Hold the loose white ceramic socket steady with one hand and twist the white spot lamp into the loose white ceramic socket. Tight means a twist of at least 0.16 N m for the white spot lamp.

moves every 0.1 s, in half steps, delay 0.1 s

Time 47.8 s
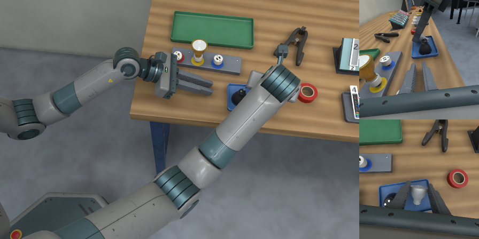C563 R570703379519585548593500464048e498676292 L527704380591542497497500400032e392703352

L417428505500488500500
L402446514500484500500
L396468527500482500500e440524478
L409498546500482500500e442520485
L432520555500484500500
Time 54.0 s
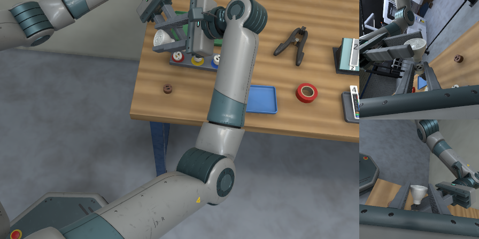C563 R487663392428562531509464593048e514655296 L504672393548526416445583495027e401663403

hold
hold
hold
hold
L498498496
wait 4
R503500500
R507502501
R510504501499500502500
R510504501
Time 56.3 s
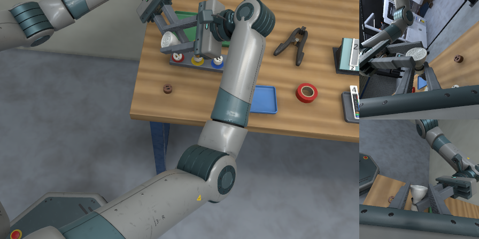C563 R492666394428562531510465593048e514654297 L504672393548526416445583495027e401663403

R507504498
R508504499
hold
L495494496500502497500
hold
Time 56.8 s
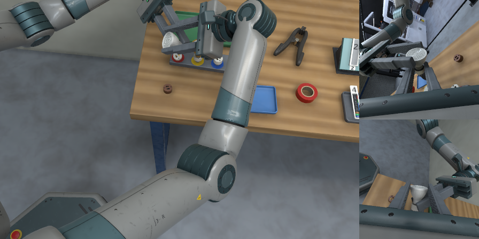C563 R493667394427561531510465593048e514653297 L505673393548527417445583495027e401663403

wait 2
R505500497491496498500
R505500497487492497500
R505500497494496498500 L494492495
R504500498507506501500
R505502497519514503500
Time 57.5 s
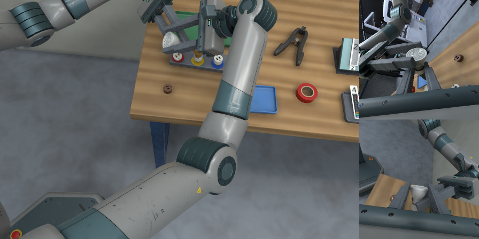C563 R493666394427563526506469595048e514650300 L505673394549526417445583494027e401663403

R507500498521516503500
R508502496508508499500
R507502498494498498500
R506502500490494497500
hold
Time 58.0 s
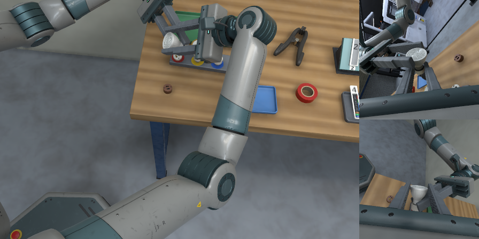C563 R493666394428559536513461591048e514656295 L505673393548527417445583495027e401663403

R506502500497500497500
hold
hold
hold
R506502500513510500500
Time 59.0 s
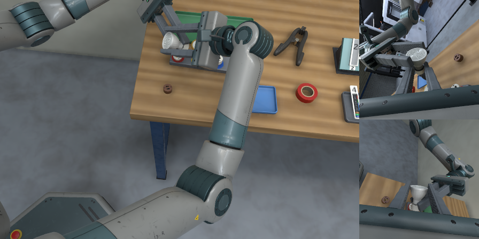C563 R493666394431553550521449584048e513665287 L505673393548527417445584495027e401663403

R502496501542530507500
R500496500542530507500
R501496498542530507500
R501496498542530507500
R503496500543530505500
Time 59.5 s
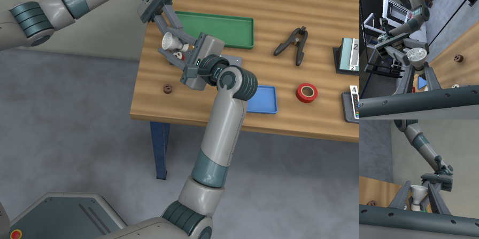C563 R493666394442531576539429559048e503684273 L505673393548527416445584495027e401663403

R503496500544528506500
R503496500544528506500
R501496498542528507500
R501496498539528507500
R501496498535524506500
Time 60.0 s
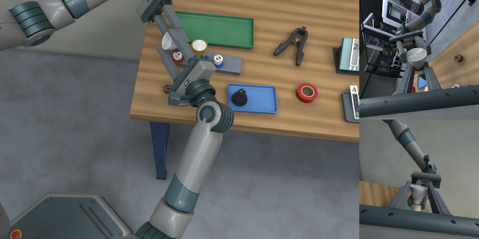C563 R493665395458503591551418526048e485698265 L505672393548527416445584496027e401663403

R497494497529520506500
R494492498523516504500
R494492498
R494492498
hold
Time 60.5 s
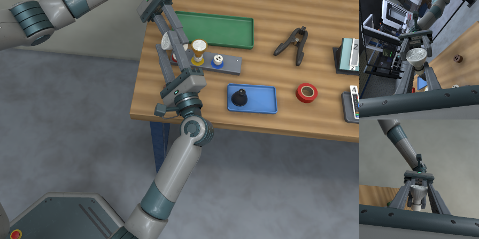C563 R493665395471484594556417503048e470705263 L504672393547527416445584497027e401662403

hold
R500498497500500500500
hold
hold
hold
R498498499500500500500
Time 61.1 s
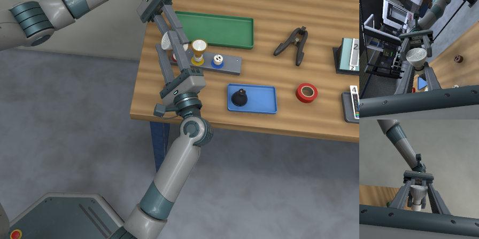C563 R493665395471484594555417503048e470705263 L504672393547526416445584496027e401663403

hold
hold
hold
R498498496500500500522
hold
hold
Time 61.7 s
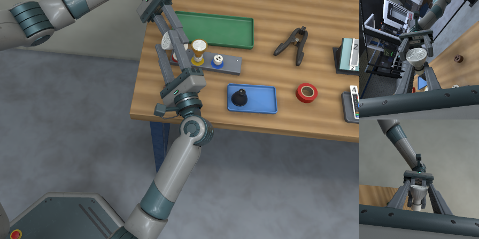C563 R493665395471485594555417504054e470705263 L504672393547526416445584495027e401663403

R502498488504502501500
R504498474506502502500
R508502454
R514506434
R518508429 L504498498497494503500
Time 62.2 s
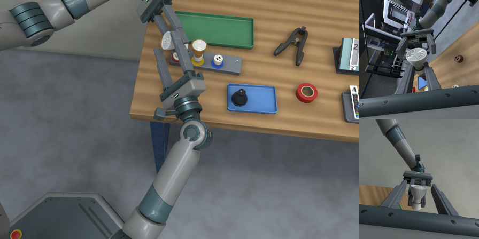C563 R493665391472483594556417502070e469706261 L504672393548526416446584495027e401663403

R518506439 L512500502491484508500
R513500454 L517504501482472511500
R510496467 L518506500477466515500
R509494471 L515508495476462516500
R509490474 L513508490476462516500
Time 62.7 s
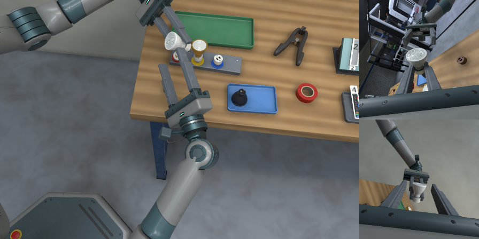C563 R497666380472482594556417501070e469707251 L507673394556523421442580482027e397668402

R512488473 L512510486476460516500
R512486476 L510512485476460516500
R512486476 L509516484476460516500
R512484476 L508516481474462515500
R512482476 L508520478474462515500
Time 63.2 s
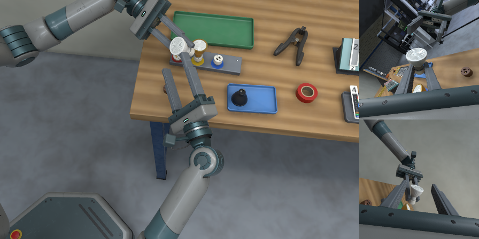C563 R499664375472482594556417501070e471707248 L510676391574519436442567453027e385680397

R514480478 L507522477476462516500
R515480479 L507526477476462516500
R514480480 L505526478476462516500e463540460
R516480482 L508528478476462516500e471540457
R516480482 L508528478476462516500
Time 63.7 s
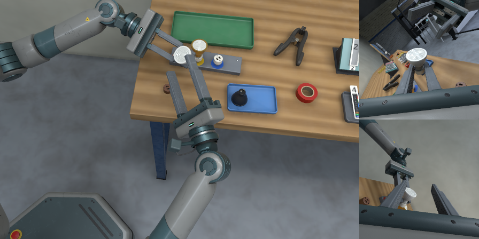C563 R502661371472482594556417501070e474706245 L511681387587519455451549428027e375689390

R517482483 L508530481476460516500
R516482485 L507532482476460516500
R517484486 L507534485476460516500
R516484487 L510536488476462516500
R518488489 L511536493476462516500
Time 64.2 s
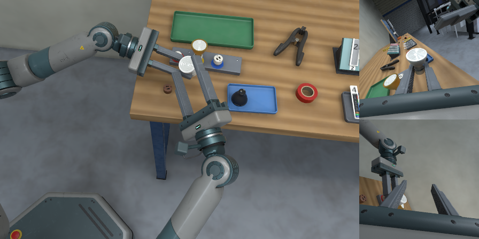C563 R506658368472482594556417501070e477705243 L513688384594524476469530410027e371697379

R518490491 L514540496477462517500
R518492491 L514540502477460517500
R518494494 L516542506477460517500
R518498494 L519542511476460516500
R518500497 L520544517477460517500
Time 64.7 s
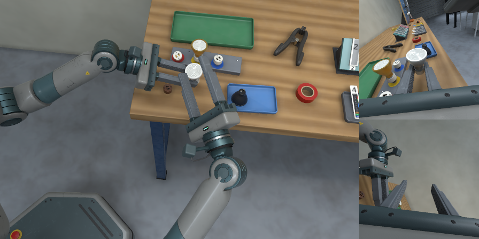C563 R510656366472482594556417501070e480704242 L517697383594534497493512401027e377704360

R515502497 L517538517480468514500
L509532511
L502524504
L497516500
L497508500
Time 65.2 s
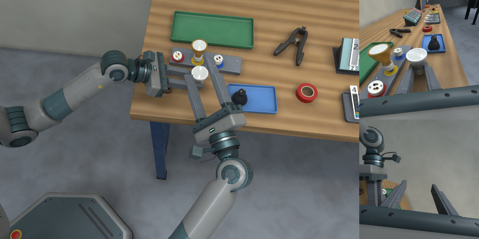C563 R513656365472482594556417501070e482703243 L520705386590542511512499401027e386706347

L498504499
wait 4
R497498500
R496498502
hold
hold
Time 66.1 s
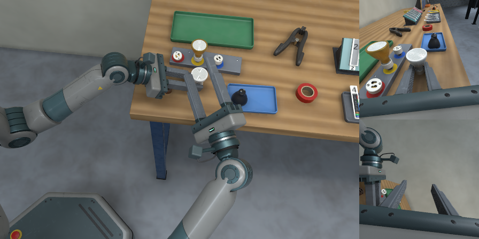C563 R513656365472482594556417501070e482703243 L520706386590542511512500401027e385706347

hold
L498500499500500500517
hold
hold
hold
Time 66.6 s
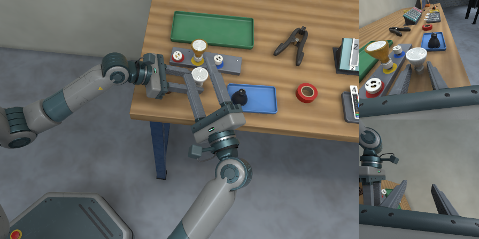C563 R513656366472482594556417501070e482703243 L520706386590542511512500401044e385706347

L494496500
L487492500
L473486498e488504492
L454474495
L436458492
L421438491
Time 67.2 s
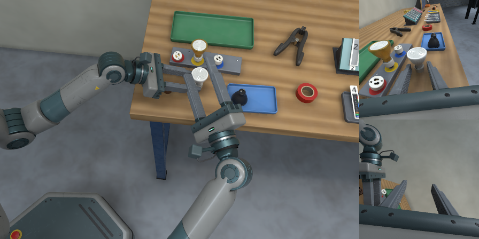C563 R513656366472482594556417501070e482703243 L517705385590542511512500401044e383707346

L417420490
L427412490
L444418492
R498498499 L467444496
L486470498500500500500
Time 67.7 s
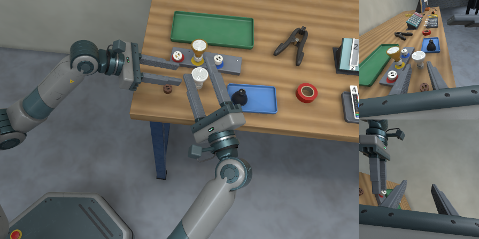C563 R513656366472482594556417501070e482703243 L503692384590542511512500401044e376708347

L496490499
hold
hold
hold
hold
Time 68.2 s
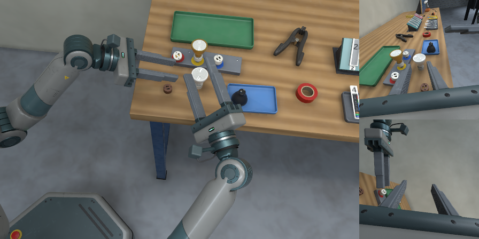C563 R513656366472482594556417501070e482703243 L500687384590542511512500401044e377708348

hold
hold
hold
hold
hold
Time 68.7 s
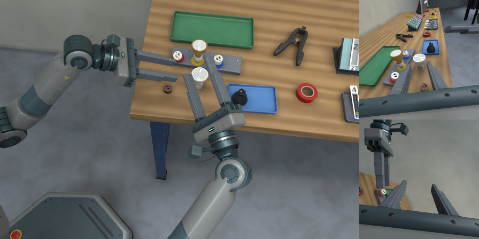C563 R513656365472482594556417501070e482703243 L500687384590542511512500401044e377708348

done
